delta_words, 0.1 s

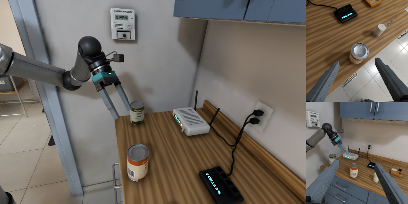R -356 151 74, 74 7 66, 67 0 -75, 80. L -84 283 436, 49 80 -34, -31 -21 -93, 80. Camera 516, 3 48 87, 100 -7 0

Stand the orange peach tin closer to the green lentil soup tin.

R right 0 tipaway 0 L right 9 down 36 near 20 tipaway 5 tipleft 4
